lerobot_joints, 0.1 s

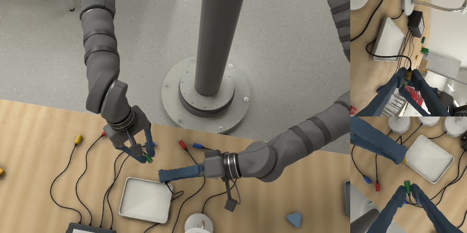R joints 71 -9 -66 47 -140 93 127, 631 168 89, 6 34 -94, 96 -26 -3, 12. L joints 34 57 -48 91 -69 30 27, 644 253 102, 63 -69 -36, 31 -21 93, 12. Camera 735 370 893, -28 -24 -93, -61 79 -2
{"right_j1.pos": 70.7, "right_j2.pos": -9.1, "right_j3.pos": -66.0, "right_j4.pos": 46.6, "right_j5.pos": -140.0, "right_j6.pos": 92.6, "right_j7.pos": 127.4, "right_grip.pos": 10, "left_j1.pos": 34.1, "left_j2.pos": 57.4, "left_j3.pos": -47.5, "left_j4.pos": 91.3, "left_j5.pos": -69.4, "left_j6.pos": 30.5, "left_j7.pos": 26.6, "left_grip.pos": 10}

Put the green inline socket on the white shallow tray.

{"right_j1.pos": 71.6, "right_j2.pos": -11.4, "right_j3.pos": -66.3, "right_j4.pos": 43.5, "right_j5.pos": -141.1, "right_j6.pos": 93.8, "right_j7.pos": 132.0, "right_grip.pos": 5, "left_j1.pos": 24.2, "left_j2.pos": 50.4, "left_j3.pos": -33.9, "left_j4.pos": 86.7, "left_j5.pos": -60.8, "left_j6.pos": 35.4, "left_j7.pos": -3.4, "left_grip.pos": 6}
